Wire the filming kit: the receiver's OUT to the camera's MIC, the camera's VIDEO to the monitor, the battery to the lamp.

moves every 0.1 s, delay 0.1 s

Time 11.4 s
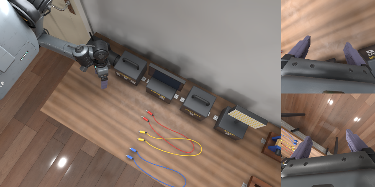C573 R390727199519597488404516476094e308635215 L449784353487594470461523589094e374745396

hold
B499499503
B498495511
B496491521
B494486532
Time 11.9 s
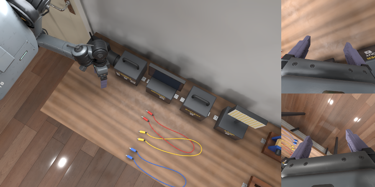C573 R393727199519597489405516472094e310635211 L447784354488594470458523588094e370745394

B492481542
B491477551
B489474558
B488472565
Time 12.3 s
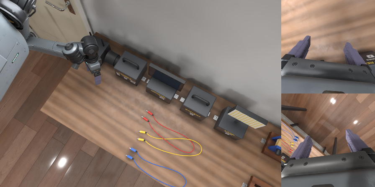C573 R406727198521597492410516458094e322635198 L436783360493594468445523580094e354745387

B488469570
B487467574
B487466577
B487466577
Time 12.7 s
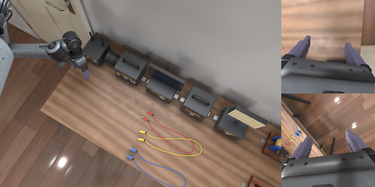C573 R426727200522598497422515439094e344635181 L418784364500594467428523566094e332745373

B487466577
B487466575
B487468572
B488471567
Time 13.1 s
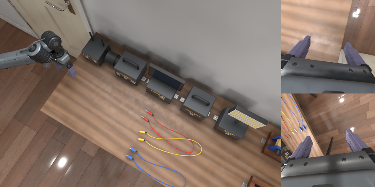C573 R445727206522598502438515423094e370635169 L399784364508594468415523547094e314745353

B489474560
B491476553
B492480545
B493485535
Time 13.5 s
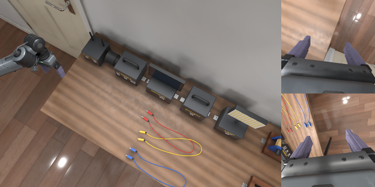C573 R458727214521598505452515414094e390635164 L386784362513594470408523533094e304745336

B495489525
B497494515
B499498507
B501499507
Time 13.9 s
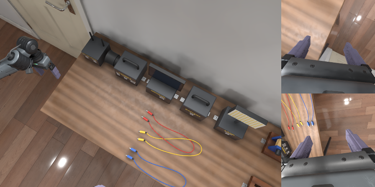C573 R461727217521597507457516411094e397635164 L382784361515594471407523528094e301745331

B501498516
B501496527
B501494538
B502493547
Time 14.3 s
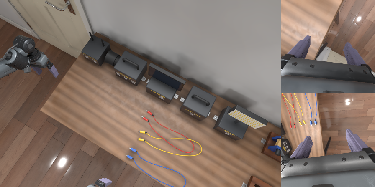C573 R468727225521597508464516408094e407635167 L377784363517594472405523520094e299745327

B502492556
B503492563
B503491568
B503490573
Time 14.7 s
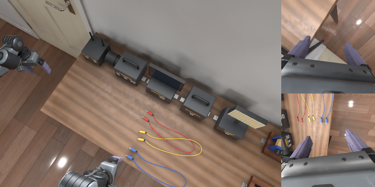C573 R481727248519597512482516403094e432635180 L366784366522594476403523502094e296745316

B504490576
B504490577
B504489578
B503489576
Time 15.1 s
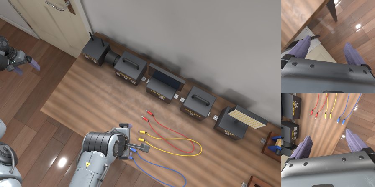C573 R490727279515598516505515401094e459635201 L351783366527594481405523479094e295745301

B503490573
B503491569
B503492563
B503493556
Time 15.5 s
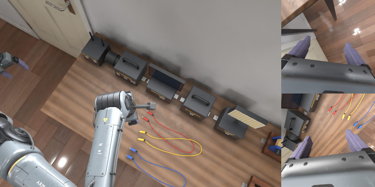C573 R493727308511598519526515405094e479635226 L338784364530594488412523459094e297745288

B502493548
B502494539
B501496529
B501498519
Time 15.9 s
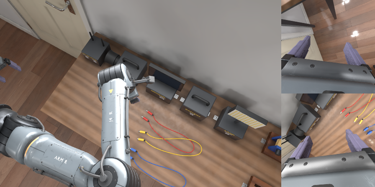C573 R491727326509598520538515409094e488635242 L331784361532594492418523448094e299745281

B500499509
hold
hold
hold
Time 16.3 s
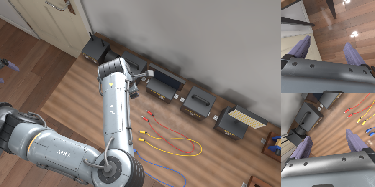C573 R491727327509597521539516409094e489635244 L329784361532594492418523447094e299745280

hold
R504507498500495498460
R507514495501490496460
R510519493502487495460
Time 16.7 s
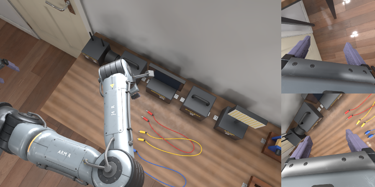C573 R492730327510597522547515413094e488635243 L329784361532594492418523447094e299745280

R511521493503485494500
R511522493503484494460
R511522494503483494460
R511521494504483494471
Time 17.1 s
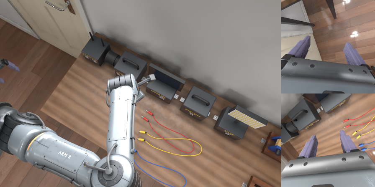C573 R497740324512595529568513427048e487636239 L329784361532594492418523447094e299745280

R510520494504484494500
R510519494505484494500
R510518495505483495500
R509518495505483495500
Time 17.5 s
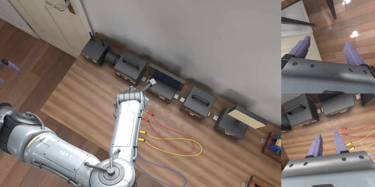C573 R501749321512592538585511448034e487636237 L329784361532594492418523447094e299745280

R508518495506484496500
R507517495506484496500
R507517495506483496500
R507517495506483497500
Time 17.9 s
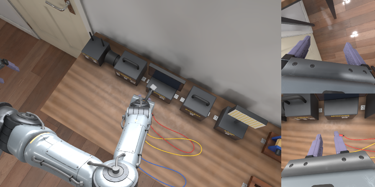C573 R505756319507587548596509472034e487639237 L329784361532594492418523447094e299745280

R507517495507484497500
R507517495507484498500
R506517495506483498500
R507516495507483498500
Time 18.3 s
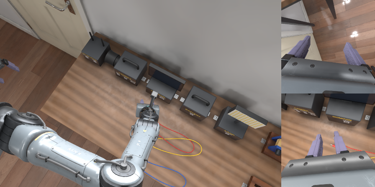C573 R508764317496582557600506498034e490644238 L329784361532594492418523447094e299745280

R507517494507484499500
R506517494507484500500
R506518495507483500500
R507519494507483500500
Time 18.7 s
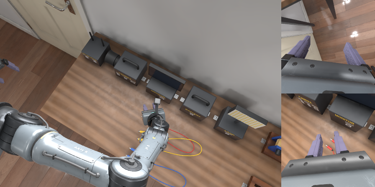C573 R511772314481575563597504524034e493654240 L329784361532594492418523447094e299745280

R508520492506484501500
R509522492506484501500
R509524491507484501500
R510527490506484502500
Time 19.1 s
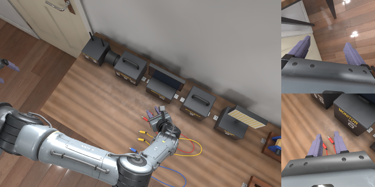C573 R515781311464568563588502548034e495669243 L329784361532594492418523447094e299745280

R512530488505484502500
R511526490505486502500
R509520492504490502500
R506511496502494501500
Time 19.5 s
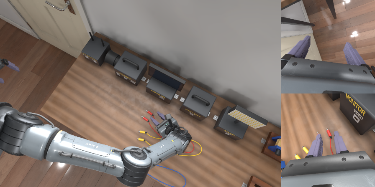C573 R519793306449562559576500565034e494689250 L329784361532595492418523447094e299745280

hold
hold
hold
R493507507500500500490
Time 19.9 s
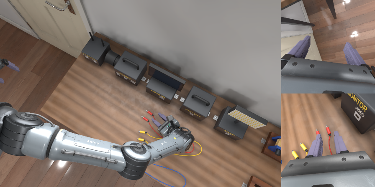C573 R520793306448562559575500567034e494691252 L329784361532594492418523447094e299745280

R487514514
R483517516500501500500
R486517515
R491516511
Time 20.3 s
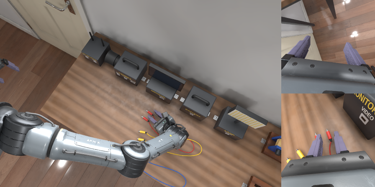C573 R513800312448562559575500566024e493695253 L329784361532594492418523447094e299745280

R495514507
R498508502
hold
R500502500
